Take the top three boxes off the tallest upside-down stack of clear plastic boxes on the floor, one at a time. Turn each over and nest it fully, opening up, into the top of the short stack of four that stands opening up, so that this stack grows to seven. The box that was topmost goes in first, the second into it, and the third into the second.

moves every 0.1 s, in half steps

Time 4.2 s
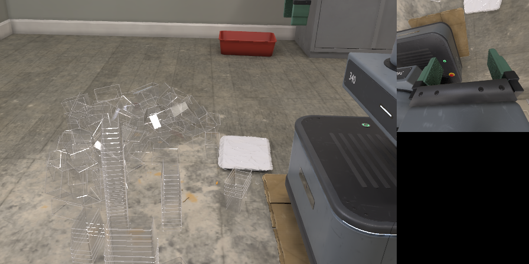C527 R563551517500600501501499600094e593444464

R498502501
R497504500
R496504498
R489506496
R480510490500498503500
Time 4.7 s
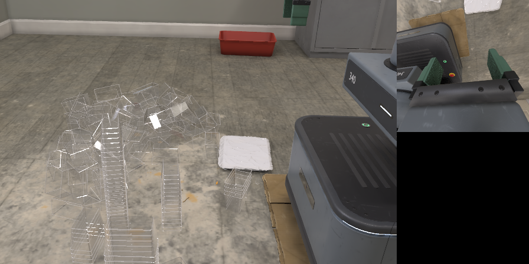C527 R562551516499600501501499600094e593445464

R464516482500498507500
R450520472500498510500
R431526464498496511500
R414534454499496516500
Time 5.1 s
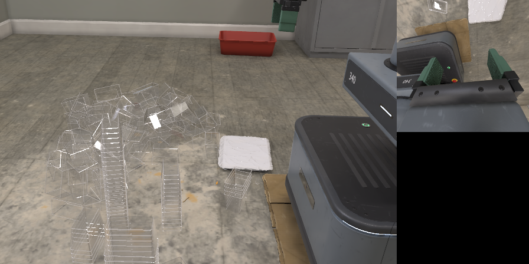C527 R552554511493600501499499600094e589445464

R397540444499494518500
R387542437500494520500
R379544433498494521500
R377546431498494524500
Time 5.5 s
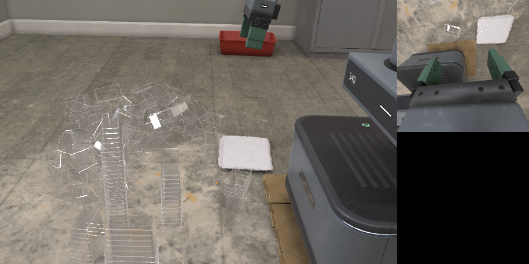C527 R529562498480598500495499600094e578450464

R375546431498494524500
R375546431498494524500
R372544431498492524500
R373544432497492522500
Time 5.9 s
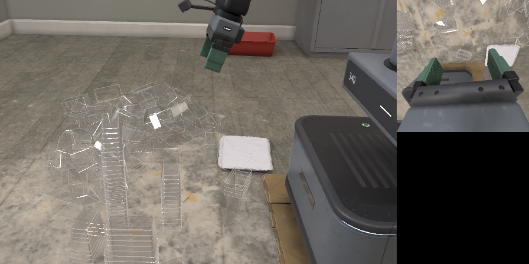C527 R504572484464593497490499600094e563458462

R374542434497494522500
R379540437497494522500
R391536444495494521500
R406530453494494519500
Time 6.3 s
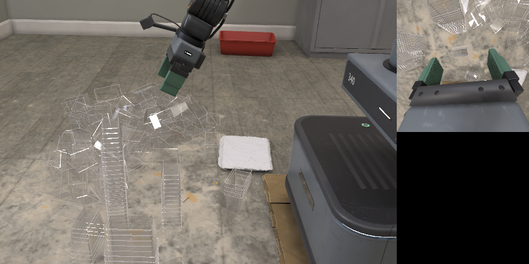C527 R479581469452588494486499599094e550470458

R424520464495496516500
R442514476497498512500
R458512484499498508500
R473508490499498506500
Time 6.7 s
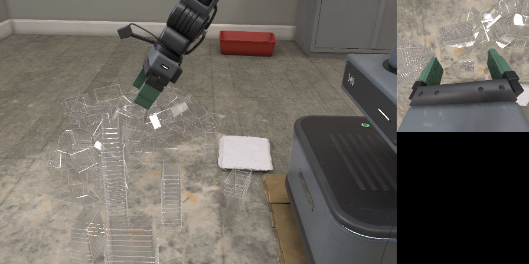C527 R467584463445583491483500599094e544477455

R485506496
R493502500500500503500
hold
R498502501
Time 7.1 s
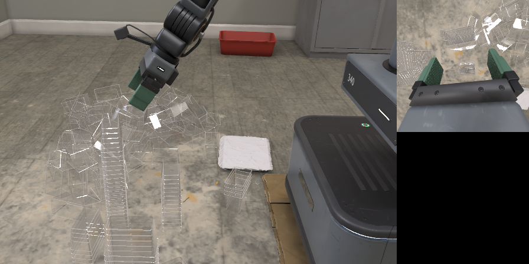C527 R465585462444582491483500599094e544478455

hold
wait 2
R496506501498500501500
R490512497498498504500
R480524493497498510500
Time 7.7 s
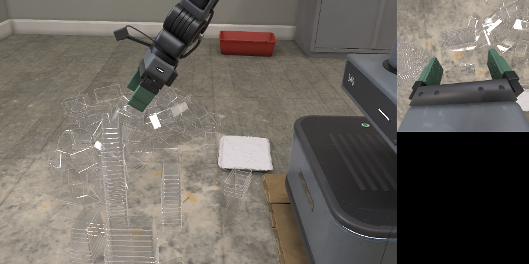C527 R465585462443582490483500599094e543479455

R467534489497498517500
R456542490495498521500
R452544493495498524500
R455544493497500522500
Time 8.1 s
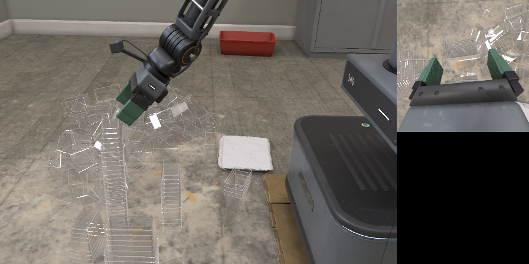C527 R457593459433573487481501598094e539490455

R459538495497500520500
R470528497498500514500
R483516500497500510485
R493506500
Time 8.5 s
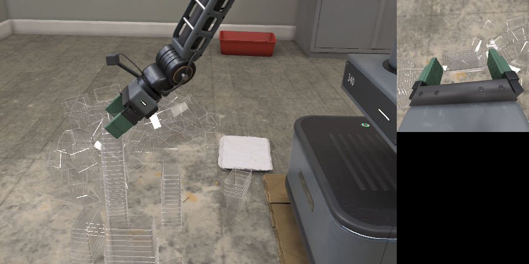C527 R451599458426565486481500598094e536499455

hold
R498502501
hold
hold
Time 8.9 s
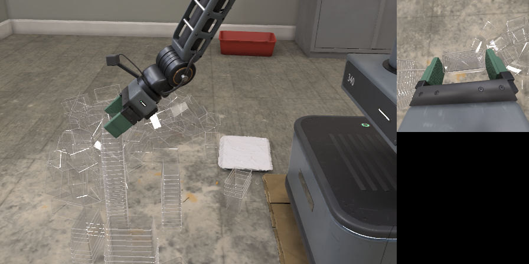C527 R451599458425564485481500598084e536499455

R498502501
R498496501
R498486501500500500493
R498468501500500500504
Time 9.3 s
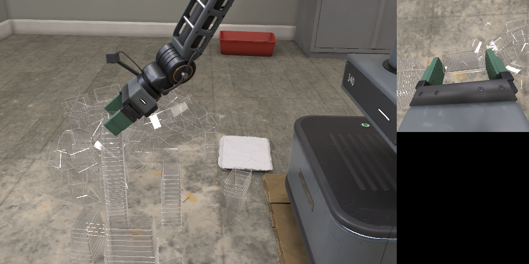C527 R451597458425564485481500598084e536498455

R498454501
R497446502
R500448503
R501460502
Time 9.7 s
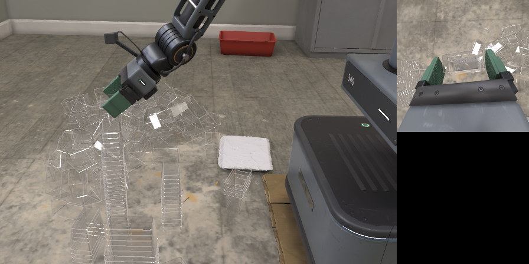C527 R451586458425564486481500598084e539489455

R506478501500496500500
R516494495500486500500
R528498491500474500500
R542500486500458500500
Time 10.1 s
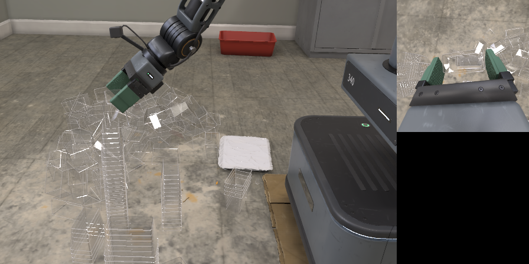C527 R456583457427565476469500595084e541485456

R553502484498444501500
R560502480497432500500
R565502480499424498500
R567504480505422494500
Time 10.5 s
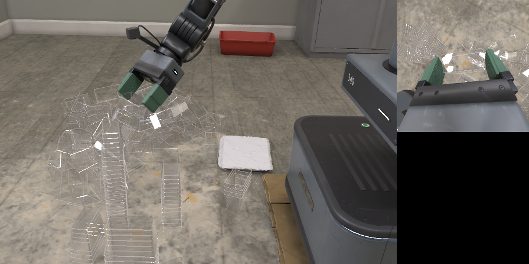C527 R468583453447565445428500569084e543485462

R568506485512422489500
R566512489528426484500
R559520496546432478500
R546536501568446477500
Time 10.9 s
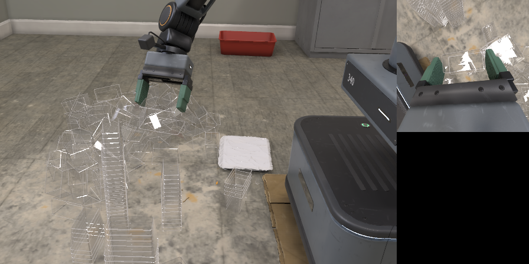C527 R482586451486583447403500526084e543484461

R532550509580462481500
R517562513581478485500
R506566515576490489500
R501570514573496491500
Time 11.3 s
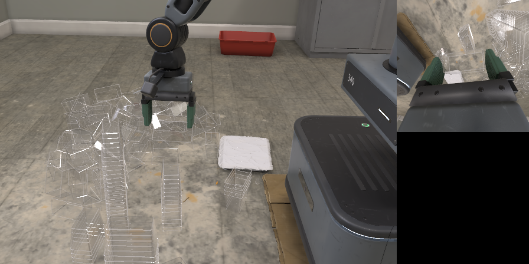C527 R485597453500600491401501512084e539484449

R499572513574496493500
R498572514575498494500
R498576514577498493500
R497576512575498494500
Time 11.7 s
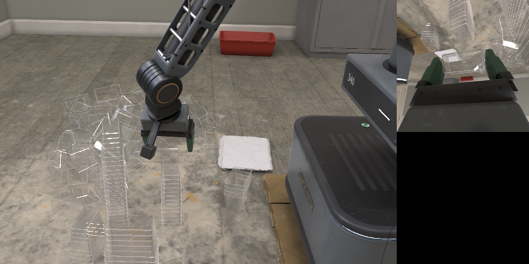C527 R485613456507587548401502512084e533499437

R499568508564498495500
R499554506548498497500
R500536503529500499500
R500522500514500499500
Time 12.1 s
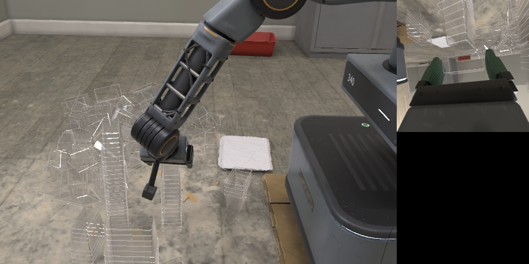C527 R485622457509569572401500512084e532520429

hold
hold
hold
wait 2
R500506500
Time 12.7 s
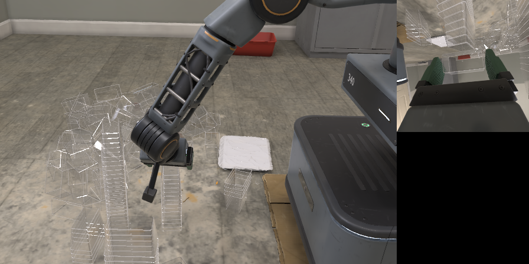C527 R485623457509568573401500512084e532522428

hold
hold
hold
R497504502501500502500
R495506504
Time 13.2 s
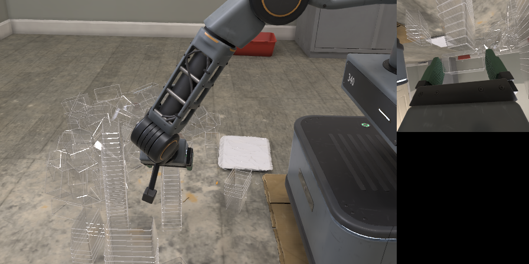C527 R485623457509568573401500512084e532523428

R495508504
R494510502501500502500
R497510500
R500508500500500500510
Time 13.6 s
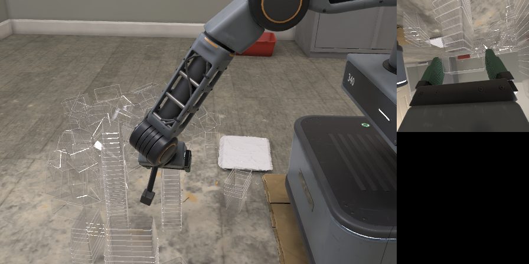C527 R484625458508568573401499512084e532525428

hold
hold
hold
hold
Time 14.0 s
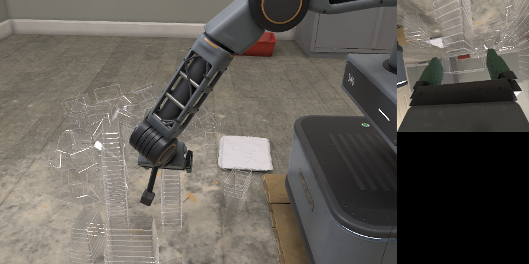C527 R484625458508568573401499512094e532525428

hold
hold
R500498500
R500490500
R498476501
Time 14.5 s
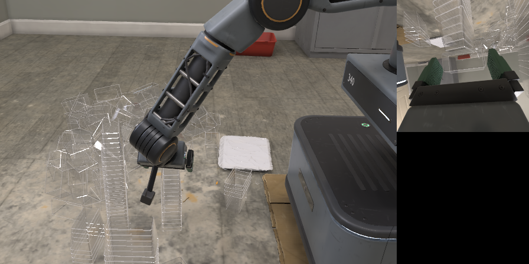C527 R484624458508568573401499512094e532524428

R500466500496500501500
R500458500486502501500
R502460503474502502460
R506474511459502505460
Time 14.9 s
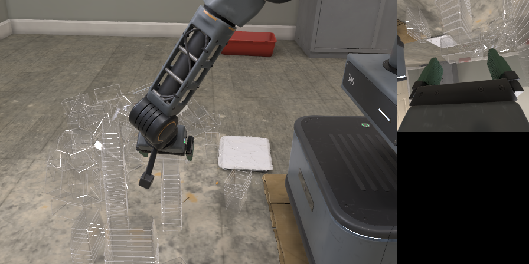C527 R484616458508574566401499512094e532512430

R512490516446504508460
R518500524433506507500
R523506528427506509460
R524506529431504511460
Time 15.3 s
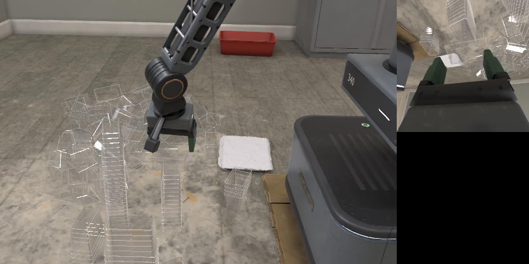C527 R488614462504596528401500516073e534498445

R525504527437504512460
R525502527438504511460
R523502528438504511462
R523504528436504510500
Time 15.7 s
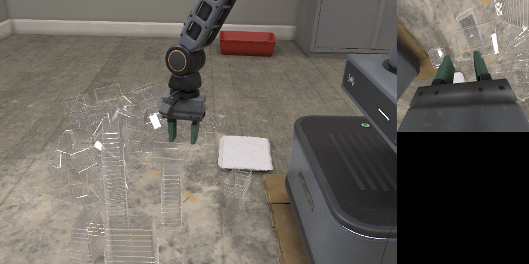C527 R493614468496599485402499518037e539495462

R523506525428504513500
R522508523423504517500
R515520517427504519500
R509530508435504516500
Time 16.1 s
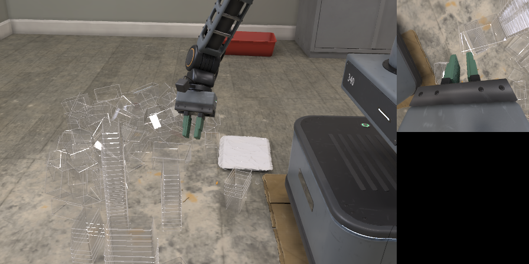C527 R497615473487582444402499521017e545508479

R506538501451502511500
R502538499466502508500
R499530498481500504500
R499520498491500502500
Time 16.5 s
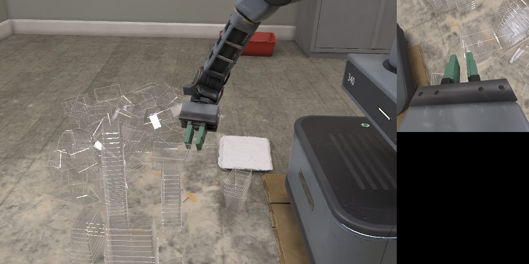C527 R498622473481559421403498523017e548526483

R497510500
hold
R497506500500500500500
hold
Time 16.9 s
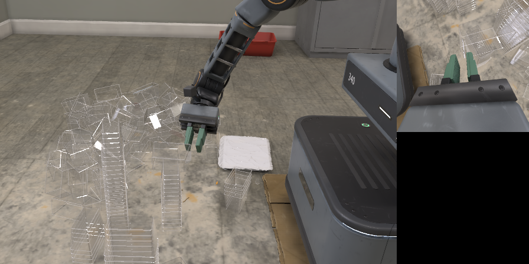C527 R498623473480558421403498523017e548528483

hold
R496510498
R494516492
R495520486
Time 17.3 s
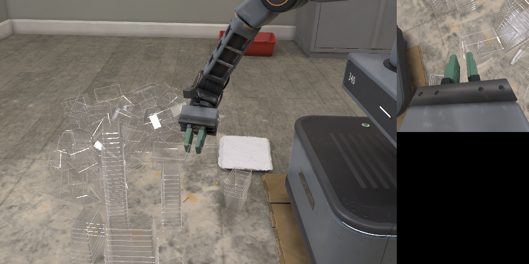C527 R498624472480558421403498523017e548529482

R495522484502500499500
R497516490
R498510497500500500483
hold
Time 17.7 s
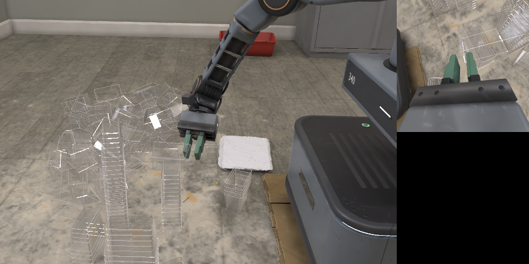C527 R498626470481558421403498523017e547530481

hold
hold
hold
hold
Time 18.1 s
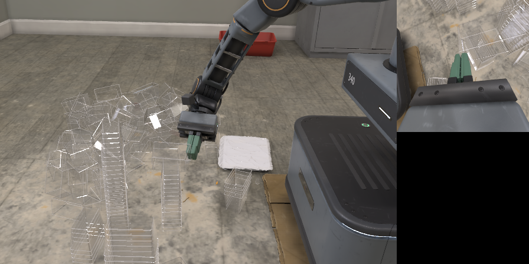C527 R497627470481558421403498523000e547530481

R498500501
R498494501
R500486503
R502474503
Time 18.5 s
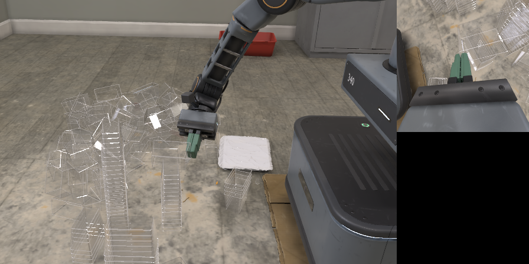C527 R497625469481558421403498523000e547528482

R507464500
R516462498500500500500
R526472495500502497500
R537486493502506493500
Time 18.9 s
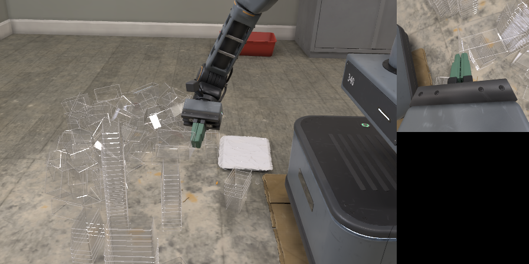C527 R501617469480559421403499524000e547518483

R543498491508512487500
R547506490513522481500
R548508492520532473500
R551508495527540465500
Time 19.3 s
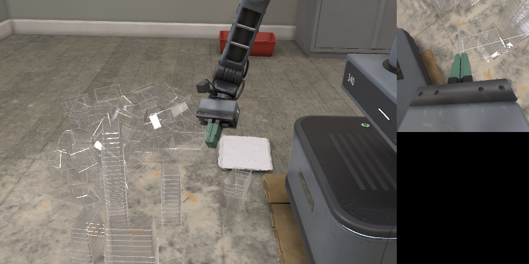C527 R510617467477568430408508539000e548507483

R549508496532548459500
R549510496533554453500
R543512498532556452500
R533514501529554451500
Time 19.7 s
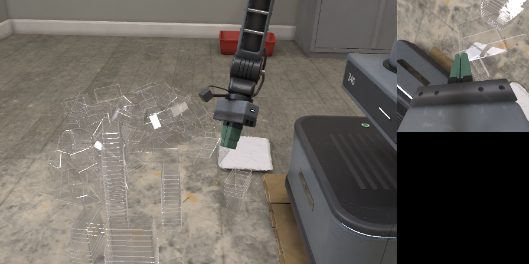C527 R520618466478586453430520569000e547494478

R523516501527550455500
R512518503523542461500
R508518504521538465500
R504518505519534469500
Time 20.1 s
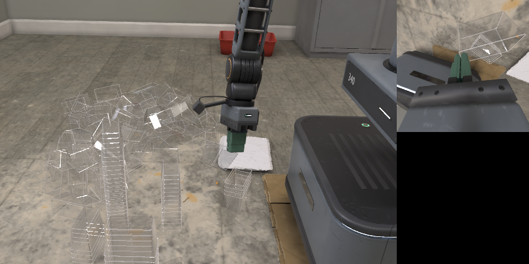C527 R524621467494597475464521591000e544492470

R502516503517532473500
R504516505516534471500
R506516505516538468500
R506520505518540464500
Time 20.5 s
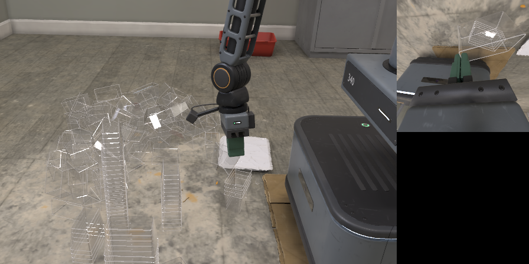C527 R525624467510599486491514599000e540495466

R507522502519542461500
R507522502518542460500
R507522502516540461500
R506522501515534467500
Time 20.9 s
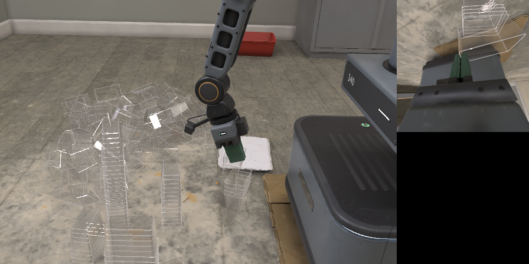C527 R527628468537593492526498597000e537504463

R503518500512526476500
R502512499507516485500
R500508500502508493500
hold
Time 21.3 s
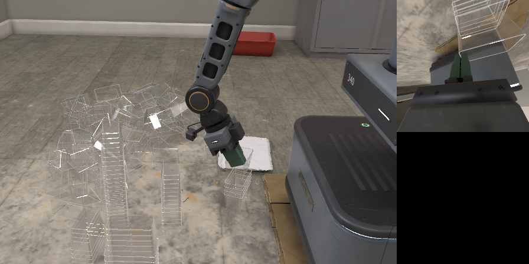C527 R527630467547588492538489592000e536510462

hold
R500504500500500500500
R500506503
R502512506500498497500
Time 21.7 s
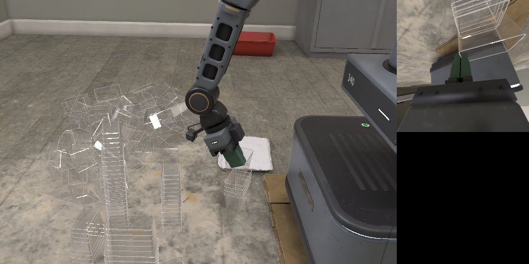C527 R527631468547588492538488592000e536511462

R503522508
R504534505
R501540504
R501542502
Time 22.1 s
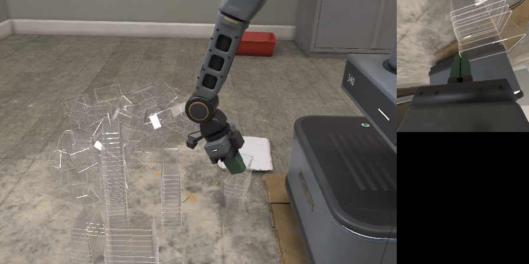C527 R528637469548587492537488592000e536517463

R500538500
R500534500
R498524501
R500518500
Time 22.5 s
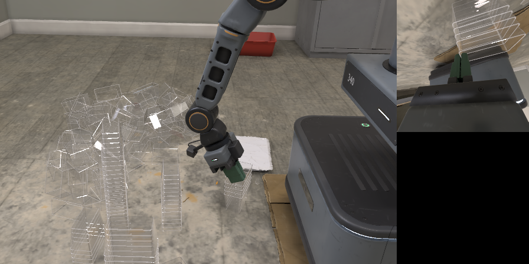C527 R528643469548587492537488592000e536523463

R498512501
R500508500499500498515
hold
R500504500
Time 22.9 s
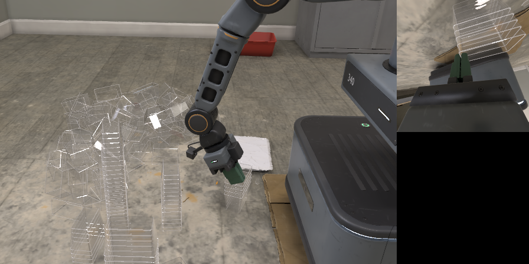C527 R528644469549587492537488592000e536525462

hold
hold
hold
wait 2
R498498501
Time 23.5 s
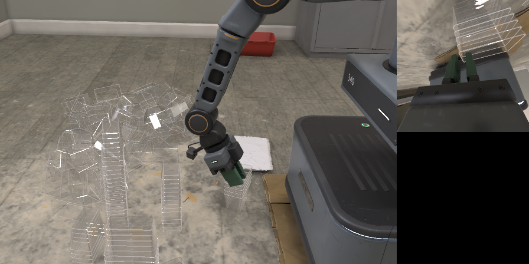C527 R528644469549587492537488592015e536525462

R498490501
R498472501
R497452500498500501540
R490428500498498507540
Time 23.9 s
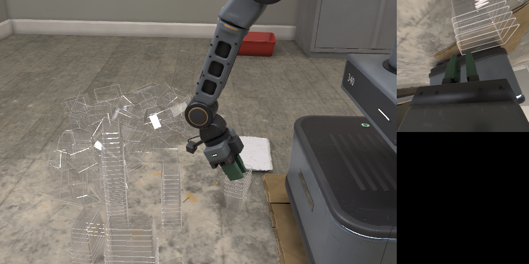C527 R528640469549587492537488592015e536518463

R480410497492494513540
R462398496489490526540
R442396493486486538540
R419398488482482550540
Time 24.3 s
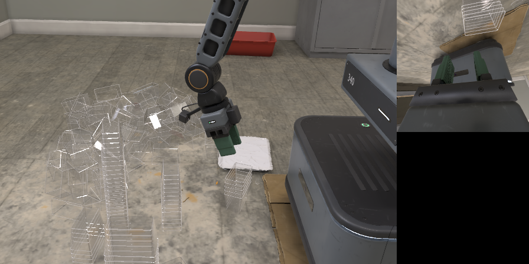C527 R520617468533594488532501595047e539496462

R401402486481480559540
R389414485485482563538
R385430485489484566500
R388456486495484564500
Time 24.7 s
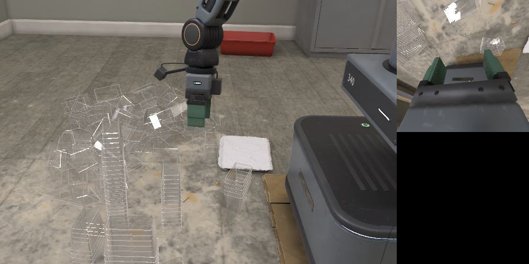C527 R499598464492598480513521597083e545479461

R392476488501486559500
R406492490506488552500
R415498493510490547500
R422502493510490544500
